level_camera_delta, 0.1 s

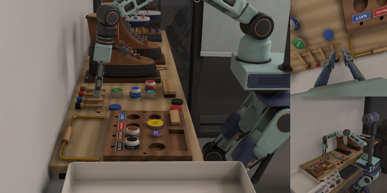R -169 596 1583, -15 99 -1, 2 -1 -100, 26. Base. Camera 687, 0 37 93, 100 -1 0

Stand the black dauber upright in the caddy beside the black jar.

R480513525501500502500 B500500500
